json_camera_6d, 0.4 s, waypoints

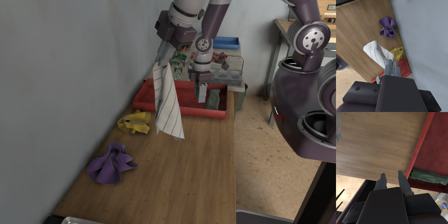R 129 -62 954, 1 84 55, -18 -53 82, 35. L -16 -143 653, -37 64 68, -61 -72 34, 3. Base. Camera 1419, -2 -84 -55
{"right": {"position": [0.129, -0.062, 0.954], "rotation": [-0.983, 0.111, -0.146, -0.183, -0.535, 0.825], "gripper": 0.035}, "left": {"position": [-0.016, -0.143, 0.653], "rotation": [-0.702, 0.288, -0.652, -0.610, -0.715, 0.341], "gripper": 0.003}, "base": [0.000, 0.000, 0.000]}

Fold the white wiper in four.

{"right": {"position": [0.129, -0.062, 0.954], "rotation": [-0.983, 0.111, -0.146, -0.183, -0.535, 0.825], "gripper": 0.035}, "left": {"position": [-0.017, -0.143, 0.651], "rotation": [-0.851, 0.047, -0.524, -0.359, -0.779, 0.513], "gripper": 0.000}, "base": [0.000, 0.000, 0.000]}
